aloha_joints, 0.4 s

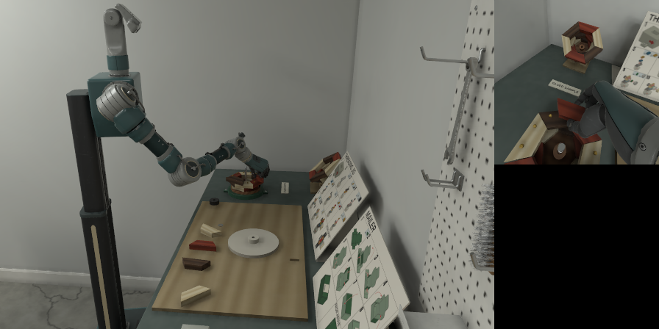R joints 37 -1 -53 72 2 -60 77, 608 171 952, 9 41 -91, 98 -21 0, 18, tips 15 25 124, 15 70 125, 7 45 63, -10 43 55, -22 42 50. Torso joints 872. Base. Camera 335 -1541 1648, 12 93 -35, 99 -12 0
[0.638, -0.024, -0.924, 1.256, 0.032, -1.052, 1.343, 0.19, 0.015, 0.025, 0.124, 0.015, 0.070, 0.125, 0.007, 0.045, 0.063, -0.010, 0.043, 0.055, -0.022, 0.042, 0.050, 0.872, 0.000, 0.000, 0.000]

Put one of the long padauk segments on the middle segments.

[0.640, -0.024, -0.924, 1.253, 0.034, -1.049, 1.341, 0.24, 0.015, 0.022, 0.124, 0.016, 0.074, 0.125, 0.007, 0.045, 0.063, -0.011, 0.043, 0.055, -0.022, 0.042, 0.050, 0.872, 0.000, 0.000, 0.000]
